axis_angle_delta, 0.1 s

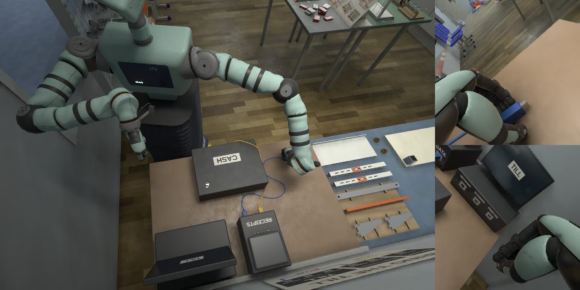R 398 43 243, 0 0 -100, 94 34 0, 0, tips 10 36 102, 19 40 105, 3 42 106. L 252 637 15, -3 10 -99, 95 30 0, 26, tips 12 -20 104, 18 -59 105, 4 -59 105. Base. Camera 721 319 926, -49 -2 -87, -8 100 2

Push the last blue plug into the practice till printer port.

right position: 0.0 0.0 0.0; thumb: 0.0 0.0 0.0; index: 0.0 0.0 0.0; middle: 0.0 -0.1 -0.1
left position: -0.1 0.0 0.0; rotation: 0.68 -0.70 -0.22 0.1; gripper: 2.2; thumb: 0.0 -0.4 0.0; index: 0.0 0.2 0.0; middle: 0.0 0.3 0.0
base: 0.0 0.0 0.0
